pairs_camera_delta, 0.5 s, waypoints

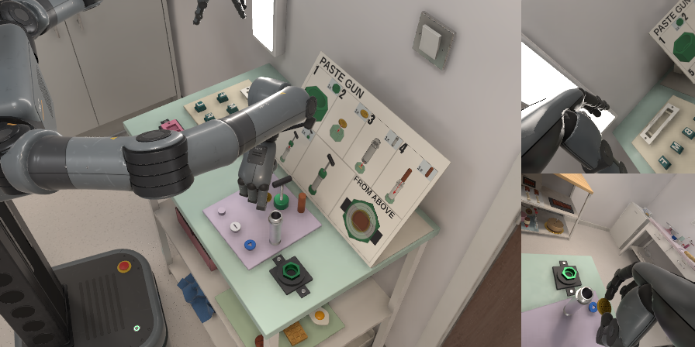R 3 53 1146, 0 65 76, -30 73 -62, 10, tips 17 27 107, 25 63 109, 6 44 68, -13 41 61. L -104 -401 1354, 0 65 76, -95 25 -21, 96, tips 17 13 122, 29 -106 123, 6 -107 125, -18 -107 121. Base. Camera 1038, 0 -65 -76

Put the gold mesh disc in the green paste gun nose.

R: position x=+37 y=+51 z=-34 rotation rx=-0.3 ry=+30.3 rz=+35.7 grip=-2 thumb thumb_x=+0 thumb_y=+1 thumb_z=-1 index index_x=+0 index_y=-4 index_z=-2 middle middle_x=+0 middle_y=+0 middle_z=-1 ring ring_x=+0 ring_y=+0 ring_z=-1 | L: position x=+1 y=+1 z=+0 rotation rx=+0.0 ry=-0.1 rz=+0.0 | base forward=+0 left=+0 turn_left=+0.0
